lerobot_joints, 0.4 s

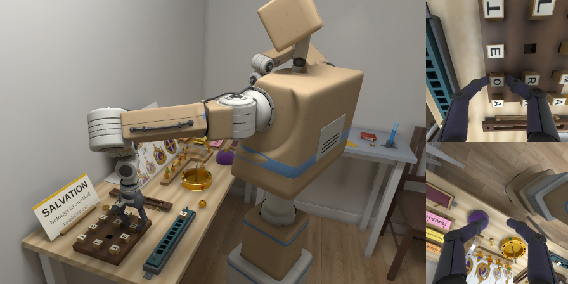R joints 118 41 -121 126 -68 10 30, 323 -280 220, 0 0 -100, -77 63 0, 34, tips 0 -26 146, 0 25 147. L joints 86 56 -121 100 -56 -8 -25, 329 399 48, 0 0 -100, 93 38 0, 23, tips 0 20 146, 0 -19 147. Torso joints 621. Base. Camera -356 808 725, 59 -69 -42, -75 -66 4
{"right_j1.pos": 118.4, "right_j2.pos": 40.8, "right_j3.pos": -121.4, "right_j4.pos": 125.5, "right_j5.pos": -68.2, "right_j6.pos": 9.8, "right_j7.pos": 30.1, "right_grip.pos": 27, "right_thumb_x.pos": 0.0, "right_thumb_y.pos": -25.5, "right_thumb_z.pos": 146.1, "right_index_x.pos": 0.0, "right_index_y.pos": 25.1, "right_index_z.pos": 146.8, "left_j1.pos": 86.5, "left_j2.pos": 55.9, "left_j3.pos": -121.5, "left_j4.pos": 100.4, "left_j5.pos": -56.2, "left_j6.pos": -8.0, "left_j7.pos": -25.0, "left_grip.pos": 18, "left_thumb_x.pos": 0.0, "left_thumb_y.pos": 20.3, "left_thumb_z.pos": 146.2, "left_index_x.pos": 0.0, "left_index_y.pos": -19.1, "left_index_z.pos": 147.1, "t1.pos": 621.1, "forward.pos": 0.0, "left.pos": 0.0, "turn_left.pos": 0.0}

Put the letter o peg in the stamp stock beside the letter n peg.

{"right_j1.pos": 118.4, "right_j2.pos": 40.8, "right_j3.pos": -121.4, "right_j4.pos": 125.5, "right_j5.pos": -68.2, "right_j6.pos": 9.8, "right_j7.pos": 30.1, "right_grip.pos": 27, "right_thumb_x.pos": 0.0, "right_thumb_y.pos": -25.7, "right_thumb_z.pos": 146.1, "right_index_x.pos": 0.0, "right_index_y.pos": 24.7, "right_index_z.pos": 147.0, "left_j1.pos": 93.0, "left_j2.pos": 58.7, "left_j3.pos": -119.0, "left_j4.pos": 108.5, "left_j5.pos": -64.2, "left_j6.pos": -6.9, "left_j7.pos": -19.8, "left_grip.pos": 4, "left_thumb_x.pos": 0.0, "left_thumb_y.pos": -4.9, "left_thumb_z.pos": 134.4, "left_index_x.pos": 0.0, "left_index_y.pos": 18.1, "left_index_z.pos": 126.6, "t1.pos": 621.1, "forward.pos": 0.1, "left.pos": 0.0, "turn_left.pos": 0.0}
